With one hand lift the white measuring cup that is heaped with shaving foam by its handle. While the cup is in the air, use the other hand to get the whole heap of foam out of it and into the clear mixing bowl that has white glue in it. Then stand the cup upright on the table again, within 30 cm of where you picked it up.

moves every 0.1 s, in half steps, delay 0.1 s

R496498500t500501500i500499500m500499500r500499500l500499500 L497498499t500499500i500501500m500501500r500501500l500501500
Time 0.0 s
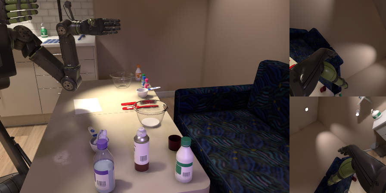C521 R409502458593497537537490407096t515488623i521606624m504606625r487607622l472604602e336550406 L460520518564495423423503436096t515512623i521394624m504394625r487393622l472396602e404598556

R498506501503500501500t500512501i500488501m500488500r500488500l500491505 L497498499503504496500t500489501i500512501m500512500r500512500l500509505
R502520499505500506500t500512501i500486501l500492504 L501498497508508494500t500488501i500514501r500512500l500508504
R506536499510502511500t500514501i500487500m500488500r500489500 L505500497515514489500t500486501i500513500m500512500r500512500
R509546500513502514500t500513500i500488500m500488500r500488500l501489503 L509502496520518486500t500487500i500512500m500512500r500512500l501511503
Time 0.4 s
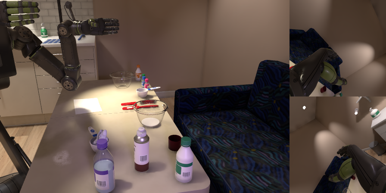C521 R410506458593499537536496407077t515501624i521591625m504594625r488594622l472594607e337552407 L461520517559497419420511441077t515499624i521409625m504406625r487406622l472406607e402598561

R512556503514502515500t500513500i500488500m500488500r500488500l500487502e504526509 L509502496521520483500t500488500i500512500m500512500r500512500l500512502
R513562500515502517500t500512500i500488500m500488500r500489500l500488501e502526508 L508500494522522481500t500495500i500505500m500511500r500510500l500505501
R514564498518502518500t500511500i500488500m500488500r500488500l500493499e501532511 L508502494523524483500t500496500i500504500m500505500r500505500
R515566499518502520500t500510500i500488500m500488500r500488500l500492499e502534514 L508502494523524483500t499500500i500501500m500500499r500503500l500502499
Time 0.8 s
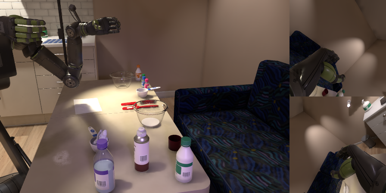C521 R414522458593508536534514407042t515518625i521573625m504576625r488577622l473578609e337559409 L464522516543506410414532461054t515489624i521420625m504420625r488419622l473415610e401597574

R514566502518502520500t500509500i500495500m500489500r500489500l500491500e502532514 L508502494523522483500t500489499i500507499m500501499
R513566500518502520500t500502500i500496500m500495500r500494500l500496500e500532513 L508502494523522483500t500497500i500501500m500501500
R513566500518502520500t500503500m500497500r500497500l500497500e500530513 L508500494524524482500t501490499i500505500m500504500
R513564500518502520500t500503499i500497499 L508500494524524482500t500503500i500497500m500501500
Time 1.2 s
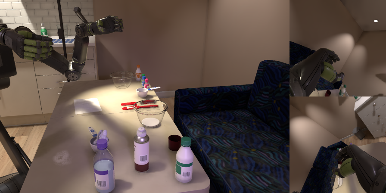C521 R418538459592517536529532410029t515524625i521568625m504568625r488569622l473571609e337566412 L466523514528518406415550484043t515481624i521424625m504422625r488420622l473419609e400589589

R513564500518502520500t501513497i500493498m500496499 L507502492523524483500
R513562500518502518500t500505499i500497499m500498499 L506504490523524483500i500497500
R513562500518502518500t501509498i500495499m500497499 L506504490522522481500
R514560502519502517500t499495502i500504502m500502501e498524514 L506508490522522481500
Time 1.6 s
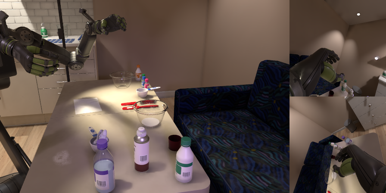C521 R422553459589525538522548415015t516533623i521562624m504565625r488568622l473570609e337574416 L468525512516532406422562508050t515485624i521421625m504421625r488420622l473419609e402577600

R514558502520502519500m500502501e498520514 L505510487521522479500
R512556503519502517500i500504501e499522516 L502514486520522477500
R512556503519502517500t500497500e499522516 L501518484520522477500
R512554503519502517500 L499520483520522477500
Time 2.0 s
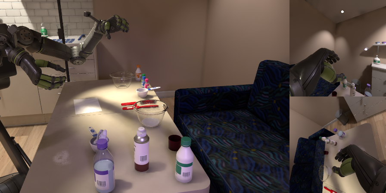C521 R425565460586531540514561422025t515527625i521567625m504567625r488568622l473570609e336579419 L469529510508543410434570527050t515486624i521421625m504421625r488420622l473419609e405573599

R511550504519502517500 L498524481519522475500
R509552505519502517500 L497530479518522473500
R511550504521502516500 L496532478517522472500
R512548506521502516500 L496534478516520473500
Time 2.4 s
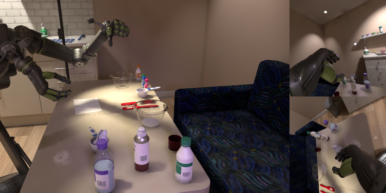C521 R428577461583535544504574433026t515526624i521567625m504567625r488568622l473570609e335584423 L469536506503554416454575547050t515486624i521421625m504421625r488420622l473419609e409575591

R510546506519502517500e503510516 L493540477516520473500
R510546506519502517500e504508513 L492544475515520471500
R510546506521502516500e503510516 L492544475513520472500
R510546506521502516500 L492548475513520472500
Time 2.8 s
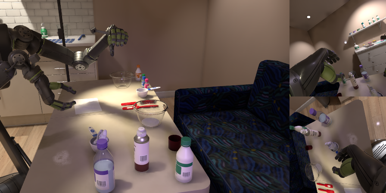C521 R431589463578539549491584447026t515526624i521567625m504567625r488568622l473570609e336586427 L468548500503564423482576562050t515486624i521421625m504421625r488420622l473419609e412578584

R511550504521504516500 L490550474512520470500
R511552504520504515500 L489552472512520470500
R506560504519502516500 L489550472512518470500
R503568501519502516500 L489552472510518471500
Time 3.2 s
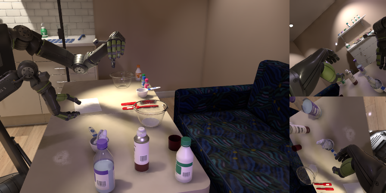C521 R433601464575540553481589459026t515526624i521567625m504567625r488568622l473570609e336590431 L467558494507569428505572569050t515486624i521421625m504421625r488420622l473419609e412581578

R500570500518502514500 L489554472510520471500
R500570500514502511500e491514509 L489554472512520470500
R496560497511502510500 L490550474510518471500
R496550497511500508500 L489546477509518473500
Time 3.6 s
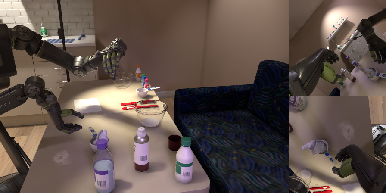C521 R433617464572541557471591471026t515526624i521567625m504567625r488568622l473570609e334593433 L465572488513573433533561572050t515486624i521421625m504421625r488420622l473419609e413583573

R497538499507500505500 L489536481508514480500
R497528499504502503500 L493524486507508486500
R497512499503502501500 L494514492503506492500
R497502499
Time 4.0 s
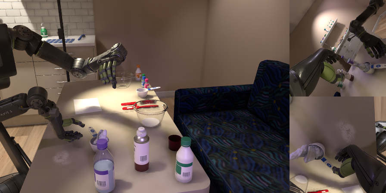C521 R433623464571540558469591474026t515526624i521567625m504567625r488568622l473570609e333595435 L464578485516574434543554572050t515486624i521421625m504421625r488420622l473419609e413584570

L497498499
hold
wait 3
R496496500 L496494500
R495494498
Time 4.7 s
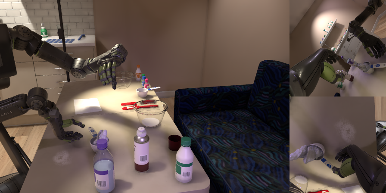C521 R433623464571540558469591474026t515526624i521567625m504567625r488568622l473570609e333595435 L464578485516574434543555572050t515486624i521421625m504421625r488420622l473419609e413584570

hold
hold
R498498501
R499500503
R510512511503500496500e506494499
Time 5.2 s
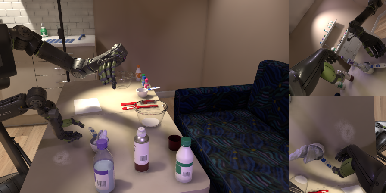C521 R433623464571541557469591474026t515526624i521567625m504567625r488568622l473570609e333595435 L464577485516574434543555572050t515486624i521421625m504421625r488420622l473419609e413584570

R520522519505500493500e511490499
R526520523e519484502
R528512526503498496500e528478507
R525504525e528476507
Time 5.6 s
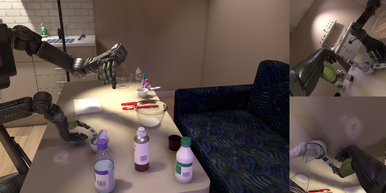C521 R440627470572536559472593477026t515526624i521567625m504567625r488568622l473570609e337592435 L464577485516574434543555572050t515486624i521421625m504421625r488420622l473419609e413584570

R520500519502500499500t500505500i500495500m500495500r500495500l500495500e523476502
R509500509505500496500e509488496 L496496500
R501500502508500489500i500495500m500494500r500494500l500495500e492502488
R495500498511500486500t500504500i500495500m500495500r500495500l500495500
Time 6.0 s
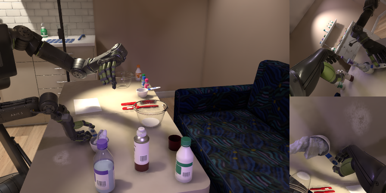C521 R442627472574531560476595480017t515531624i521562625m504562626r488563622l473565609e338589434 L464577485516574434543555572050t515486624i521421625m504421625r488420622l473419609e413584570

R495500498513500485500e480514490
R497500499509500487500t500501500i500499500m500499500
R497500499506500490500t500506499i500496499m500498499
Rt500502500i500500499m500500499
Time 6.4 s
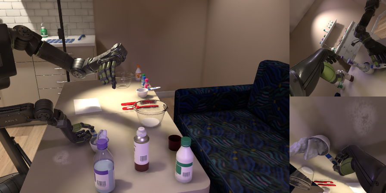C521 R442628471576519562485598488007t515535624i521557625m504558625r488560622l473562609e334592432 L464577485516574434543555572050t515486624i521421625m504421625r488420622l473419609e413584570

Rt500504499i500498499m500499499
Rt500499501i500502501m500501501
Rt500503501i500498501m500496501r500494500l500495500
Ri500497500
Rt500505500i500494500m500494500r500494500l500494500
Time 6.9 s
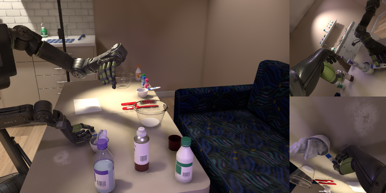C521 R442628471576519562485598488003t515538625i521556625m504556626r487555622l472558609e334592432 L464577485516574434543555572050t515486624i521421625m504421625r488420622l473419609e413584570

Rt500506500i500495500m500495500r500496500l500495500
Rt500506498i500498499m500499499r500495500l500495500
Rt501514495i499495497m500497498
Rt502521491i499491496m500495497r501496498
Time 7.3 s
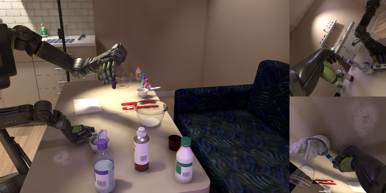C521 R442628471576519562485598488001t515539625i521554626m504554626r487551623l472553610e334592432 L464577485516574434543555572050t515486624i521421625m504421625r488420622l473419609e413584570

Rt502523490i499490496m500494497r501496498
Rt502523490i499489495m501493496r501495498l500499500
R497488499499500498500t502522491
R497466499497498495500m501493497
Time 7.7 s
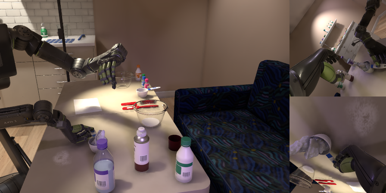C521 R442627471576519562486598487000t515541624i520554625m504553625r487551622l472551609e334592432 L464577485516574434543555572050t515486624i521421625m504421625r488420622l473419609e413584570

R496456502490494494500
R495460504484486499500
R495470504479480503500i500485494m500495497r500499500
R498478505478476506500
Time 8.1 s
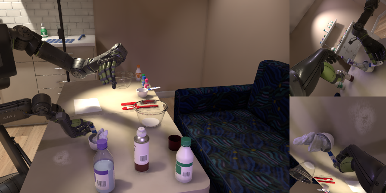C521 R441619472570525567489596476000t516541624i520556625m504552625r488547621l472551609e337588430 L464577485516574434543555572050t515486624i521421625m504421625r488420622l473419609e413584570

R498484505477476507500
R497484508477474507500e535454499
R495484509477474509500e536446496 L495506494
R496484506477476509500e535444499 L492524479
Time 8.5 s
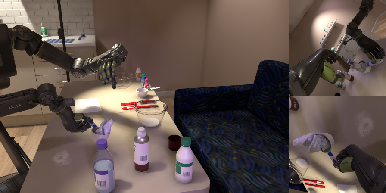C521 R441617474557539573490591460000t516541624i520556625m504552625r488548622l472551609e343579429 L464577485516574434543555572050t515486624i521421625m504421625r488420622l473419609e413584570

R496486506477478509500t499521491m500495498r500501500e533446504 L489542468
R496488506481480507500e529448506 L488554461
R496490506485484505500e523458507 L489550463
R497492504488488503500r500499499e518470509 L491536471
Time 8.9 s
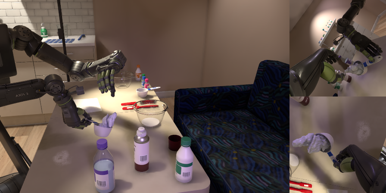C521 R440615475541554573493582444000t516541624i520556625m503552625r488549622l472551609e349568430 L463589477516574434543555572050t515486624i521421625m504421625r488420622l473419609e411589565

R496494502492492502500e510482506 L492522484
L495506494
hold
hold
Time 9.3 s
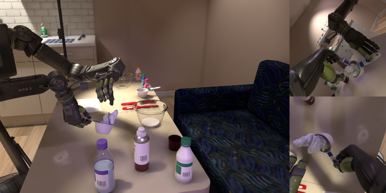C521 R440615476538557573494580440000t516541624i520556625m503552625r488548621l472551609e351566430 L462592475516574434543554572050t515486624i521421625m504421625r488420622l473419609e410590564

L497512490501502502500
L498528481500504504500
L500540476499506507500
L500544473499506507500
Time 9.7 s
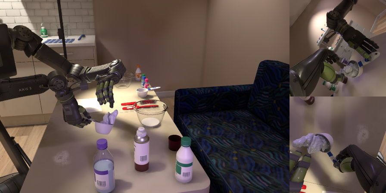C521 R440615476538557573494580441000t516541624i520556625m503552625r488548621l472551609e351566430 L462598472511574434543556570050t515486624i521421625m504421625r488420622l473419609e410591560

L498540472500504504500
L493534477
Rt498521491r500500501 L494528483
L494522487
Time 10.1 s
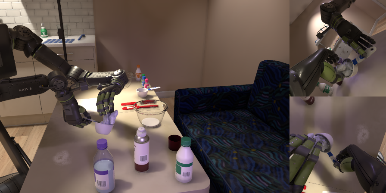C521 R440615476538557573494580441000t516541624i520556625m503552625r488549621l472551609e351566430 L462606466508574434543557570050t515486624i521421625m504421625r488420622l473419609e409592554

L496510491500500500500
hold
hold
Lt500494500i500506500m500505500r500506500l500506500
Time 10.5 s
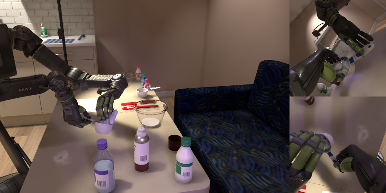C521 R440615476538557573494580441000t516541624i520556625m503552625r488549622l472551609e351566430 L462608465508574434543557570050t515486624i521421625m504421625r488420622l473419609e409592553

Lt500488500i500512500m500511500r500512500l500512500
Lt500488500i500512500m500511500r500512500l500512500
Lt501503500i500512500m500511500r500512500l500512500
Rt498520491r500498498 Lt501501500m500508500r500505500l500504500
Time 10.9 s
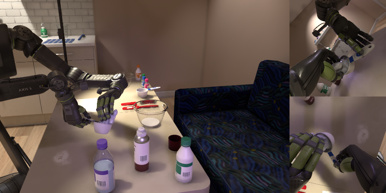C521 R440615476538557573494580441000t515541624i520556625m503553625r488549622l472551609e351566430 L462608465508574434543557570030t514479625i521434625m504433625r488434622l473433609e409592553

Lt501494499i500501499m500499500r500503500l500502500
Lt501490499m500497500r500502500l500501500
Lt501491499i500499500m500498500l500502500
hold
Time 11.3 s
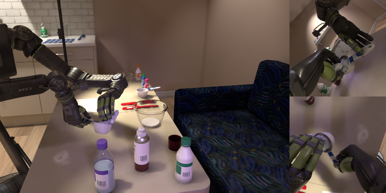C521 R440615476538557573494580441000t515541624i520556625m503553625r487548621l472551609e351566430 L462608465508574434543557570027t514476624i521435625m504433625r487437622l472436609e409592553

hold
Lt501495500m500501500r500502500l500501500
L496494502i500502500
L501478511m500502500l500502500
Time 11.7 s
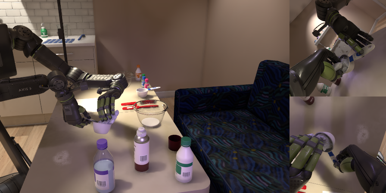C521 R440615476538557573494580441000t515541624i520556625m503553626r487548621l472551609e351566430 L462608465508574434544557570024t514474625i521436625m504433625r487439622l472437609e409592553

L506458522t501495499i500502500m500502500r500502500l500502500
L513446532502496499500m500502500r500502500l500502500
L520444537505492497500t501498500m500502500r500502500l500502500
L533452546511486495500i500501500e516472539
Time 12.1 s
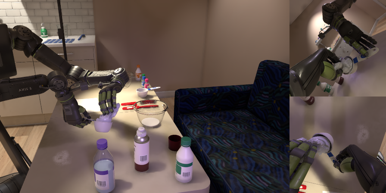C521 R440615476538557573494580441000t515541624i520555625m503553626r487548621l472551609e351566430 L464599471510575435542556571019t515471624i521437625m504435625r487441622l472439609e411589558

L545464556514480493500r500502500e515470546
L555478560518474491500i500502500m500501500l500501500
R497496499 L564488560521472492500
R496494497505506497500e496496491 L571494559522472494500m500501500r500501500l500501500
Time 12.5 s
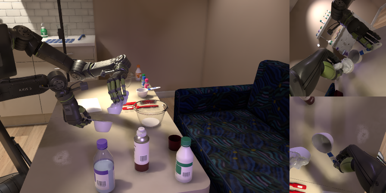C521 R440615476538557573494580441000t515541624i520555625m503553626r487548621l472551609e351566430 L476593484524581447532545583018t515471624i521439626m504437625r487443622l472440609e415582567

R497494495513512494500e491496480 L576498557521472497500t500498500m500501500l500501500
R498494492518518491500t497520492r501498499 L580498557521472499500r500501500
R498492492523522491500 L578500556523474498500i500501500m500501500l500501500
R497490493524526491500 L572500554521476497500m500502500r500502499
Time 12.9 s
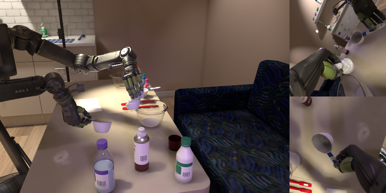C521 R440614474550545574491587452000t515541625i520555625m503553626r488548621l472551609e347568425 L496594499535589470512528595016t516470625i521439626m504437625r487443622l472442609e419574567

R498488492523526489500 L561500544516478497500i500502500l500501500
R498490492526526490500 L545498534513484498500t500498500
R498490492526526490500 L530496521510490497500r500501500l500501500
R497492493522524490500 L513496509505494497500i500502500m500501500l501502500
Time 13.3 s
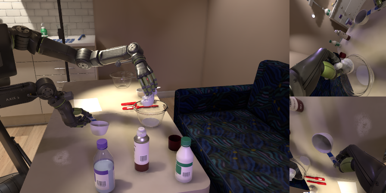C521 R441611473566530570490595469000t515541625i520555625m503553626r488548621l472551609e340574421 L507594507538591482500519598015t516469625i521441626m504439626r487445621l472443609e423567564

R497492495520520491500t498520491r500499500 Lt499498500m500502500r500502500
R498494496516516492500 Lt499498499
R498494496511510495500 Lt500497499i500502499m500502499r500502500l500501500
R497496499504504498500 Ll500501500
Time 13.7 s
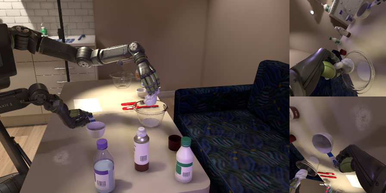C521 R442610471577515562493598484000t515541624i520555625m503553626r488548621l472551609e336579419 L508594508539591484499518598012t515468624i521442626m504440626r487447621l473445609e423567564

hold
R496498502500500500500 Lm500501500
hold
L496500500
L496520497503496501500
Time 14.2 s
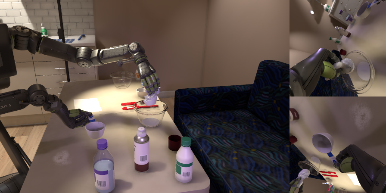C521 R442610472577515562493599485000t515541624i520555625m503553626r488548621l472551609e336579419 L508595508539591484499518598010t516467624i521443625m504441625r487447622l473445609e423567564

L499540494506494499500
L503560492508492498500
L503568492508490498500
L501562493506492499500
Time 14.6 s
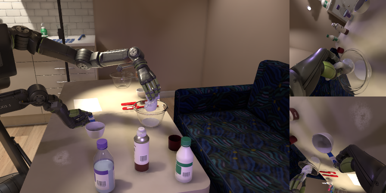C521 R442610471577515562493599485000t515541624i520555625m503553626r488548621l472551609e336579419 L509607506540591492493512599010t516467624i521443625m504441625r487447622l473445609e421571561

L498550496504494500500
L496540497
L496530500
L497514499t499503500i500496500m500496500r500494501l499495501
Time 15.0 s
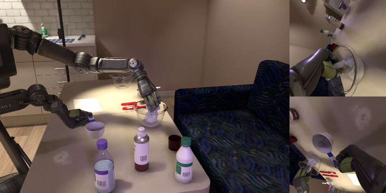C521 R442610472577515562493599485000t515541624i520555625m503553626r488548621l472551609e336579419 L510618506540592494490510599010t516467624i521443625m504441625r487447622l473445609e420574559

Lt499510501i500487501m500488501r500484501l499488501
Lt500515500i500482500m500484500r500480500l500482501
Lt500512500i500486500m500487500r501487499l501483499
Lr500490499l500488499
